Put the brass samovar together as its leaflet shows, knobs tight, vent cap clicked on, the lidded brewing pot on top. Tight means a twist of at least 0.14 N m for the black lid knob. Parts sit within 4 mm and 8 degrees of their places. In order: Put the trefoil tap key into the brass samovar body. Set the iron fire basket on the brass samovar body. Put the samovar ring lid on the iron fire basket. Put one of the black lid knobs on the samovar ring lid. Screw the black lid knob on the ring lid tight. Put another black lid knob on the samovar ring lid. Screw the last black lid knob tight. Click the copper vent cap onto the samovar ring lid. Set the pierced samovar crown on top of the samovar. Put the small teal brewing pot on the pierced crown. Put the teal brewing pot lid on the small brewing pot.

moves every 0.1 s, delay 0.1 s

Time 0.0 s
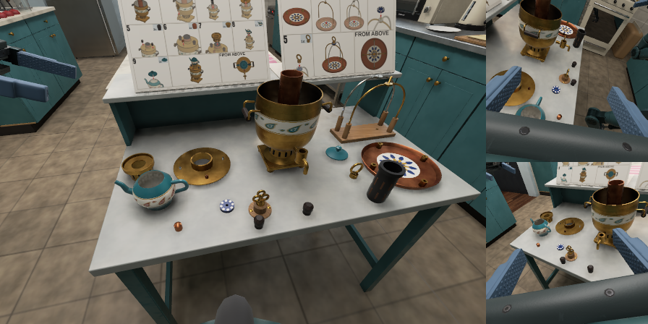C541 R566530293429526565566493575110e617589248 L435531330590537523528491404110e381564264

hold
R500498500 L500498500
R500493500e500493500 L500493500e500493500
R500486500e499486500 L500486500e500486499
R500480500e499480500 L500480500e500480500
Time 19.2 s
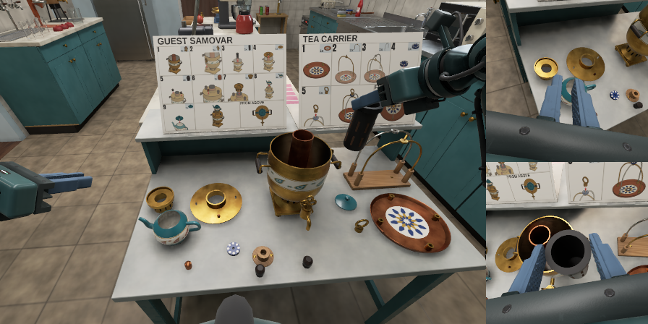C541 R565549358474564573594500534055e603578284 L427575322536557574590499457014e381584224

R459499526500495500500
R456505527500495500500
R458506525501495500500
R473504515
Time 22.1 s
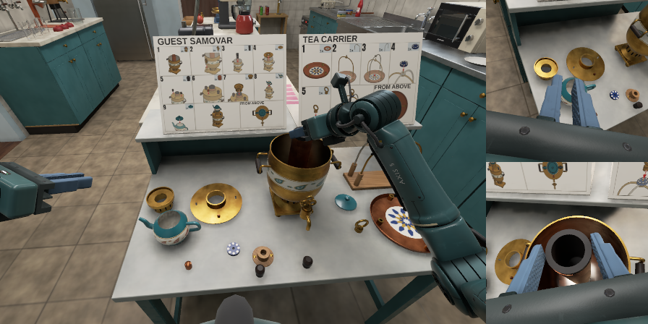C541 R541578373467563570591501542056e591590283 L427575322536557574590499456014e381584224

hold
hold
R500490500
R500482500
R500480500501499500500
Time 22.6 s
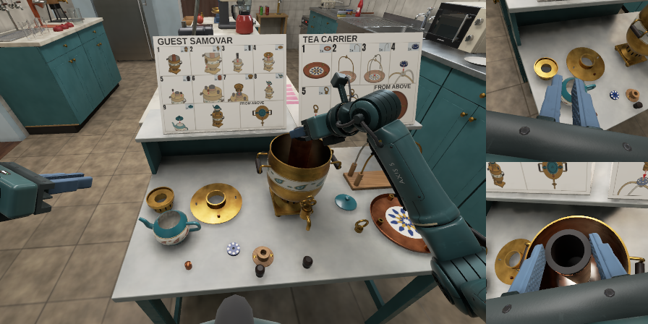C541 R541578373467564570591501542056e591589283 L427575322536557574590499456014e381584224

hold
hold
R500500500
hold
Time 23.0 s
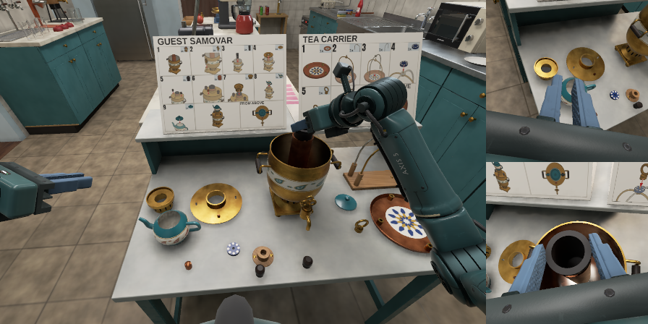C541 R541573373466563570590501543055e591587285 L427575322536557574590499456014e381584224

R500505500
R500511501
R500512500
R500509500499500500500
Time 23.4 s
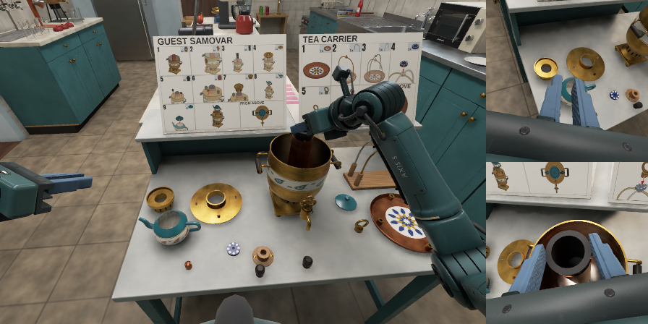C541 R541576373466563570590501543055e591588284 L427575322536557574590499456014e381584224

R500504500
hold
hold
R499501500500500500515
hold
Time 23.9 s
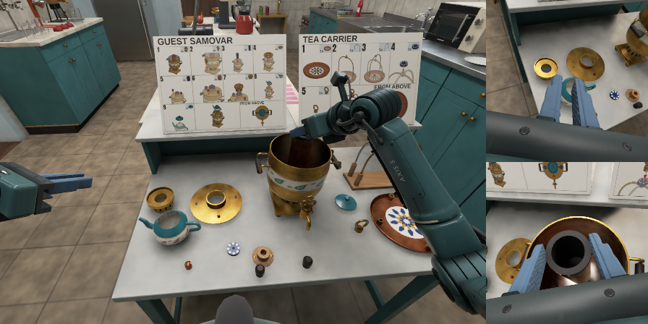C541 R541578374466564569590501543055e591589284 L427575322536557574590499456014e381584224

hold
hold
hold
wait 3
R503487494
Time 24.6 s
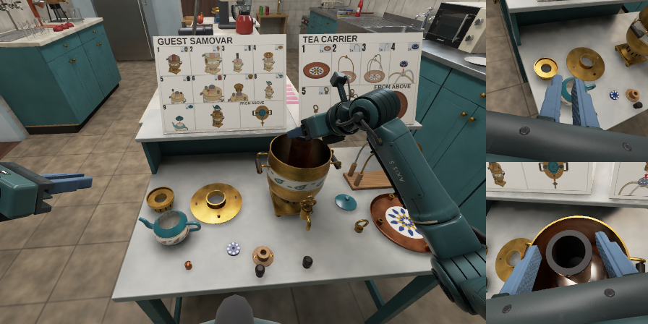C541 R540578374466564569590501543070e591589284 L427575322536557574590499456014e381584224

R504475488
R498474482501500502500
R488484476501498505532e498505496
R476494468501497509500e494516489
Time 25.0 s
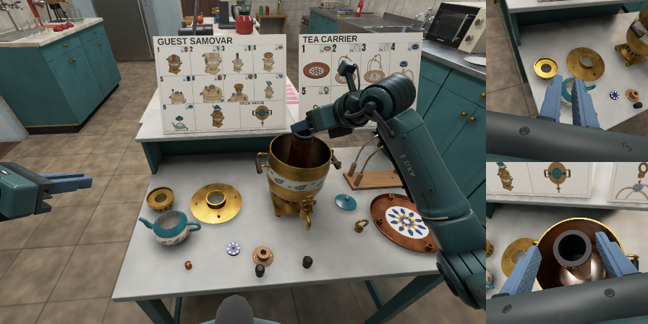C541 R541570369466563570590502543070e592587284 L427575322536557574590499456014e381584224

R466501462501496511500e492523483
R462504458502495513500
R462504458502495513500
R463506461502496512500
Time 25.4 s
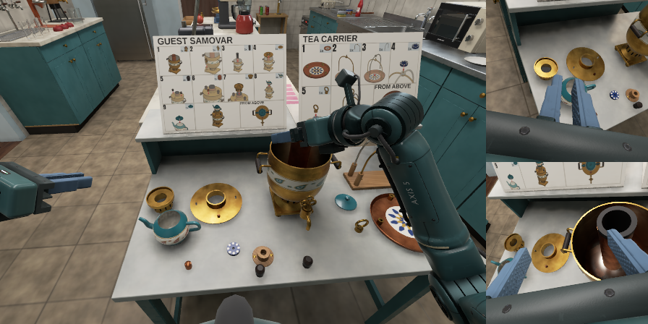C541 R528569353453555569587515548102e589595277 L427575322536557574590499456014e381584224

R464508465502496510500
R466511471502495509500
R469515477502495507500
R472520485502496505500
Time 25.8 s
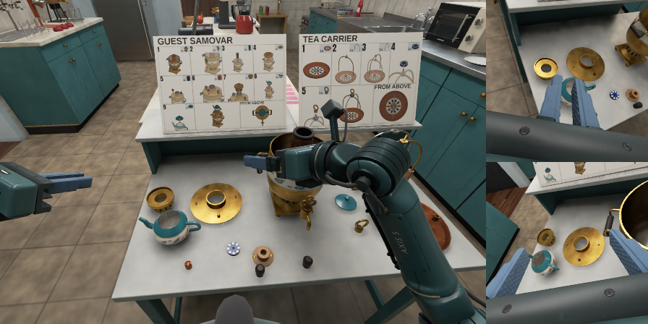C541 R513573338441544567580526554102e584605267 L427575322536557574590499456014e381584224

R474523492502496503500
R477527500502496501500
R479532506503496499500
R481536514503496497500
